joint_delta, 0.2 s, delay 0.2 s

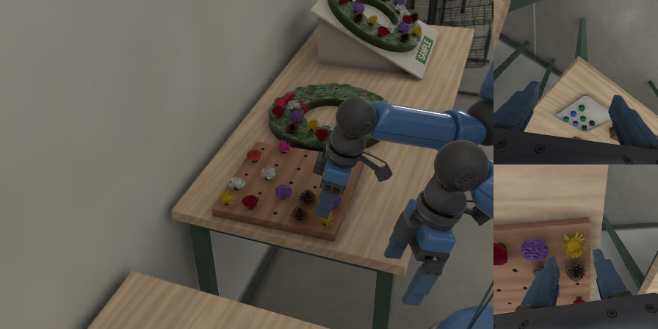R joints -14 11 102 -8 -101 31, 532 -137 825, 24 -8 -97, 34 94 0, 46. L joints -14 1 127 -5 -110 12, 454 137 887, 30 0 -95, 0 100 0, 94. Torso joints 636. Base. Camera 716 800 1618, -2 -81 -58, -99 8 -7

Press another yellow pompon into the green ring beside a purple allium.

R501485450501564508500 B500500500
